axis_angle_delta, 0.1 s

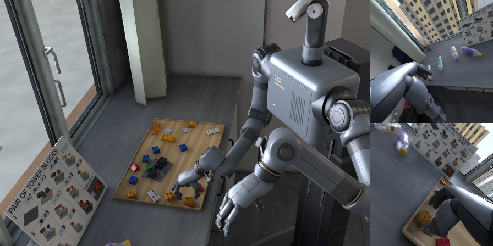R 467 -152 48, 1 1 -100, 85 -53 1, 49, tips 17 14 123, 26 79 125, 6 79 125, -13 40 67. L 511 326 424, 0 0 -100, -100 0 0, 96, tips 17 13 122, 29 -106 123, 6 -107 125, -18 -107 121. Base. Camera 899 954 1240, -31 -76 -58, -91 42 -7

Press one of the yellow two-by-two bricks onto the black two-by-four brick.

right position: -0.1 0.0 -0.3; rotation: 0.00 0.03 -1.00 0.8; gripper: 4.7; thumb: 0.0 0.2 0.0; index: 0.0 -0.1 0.0; middle: 0.0 -0.1 0.0; ring: 0.0 0.0 0.0
left position: 0.0 0.0 0.0
base: 0.0 0.0 0.0
